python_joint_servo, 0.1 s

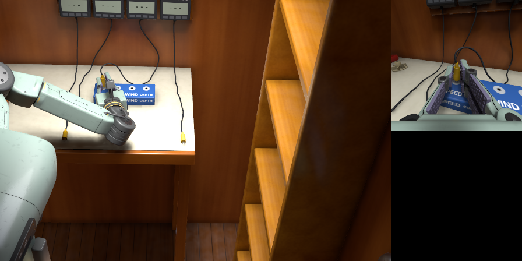R joints -25 110 115 113 158 102 -122, 859 -83 64, 90 43 -7, 43 -90 0, 13. Torso joints 573. Camera -551 -511 1206, 74 7 -67, 14 -99 6
arm.servo_j([-0.434, 1.912, 2.016, 1.964, 2.757, 1.772, -2.129])
arm.gripper.move(0.013)
torso.move(0.573)

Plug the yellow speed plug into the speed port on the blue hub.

arm.servo_j([-0.436, 1.910, 2.005, 1.980, 2.736, 1.775, -2.126])
arm.gripper.move(0.000)
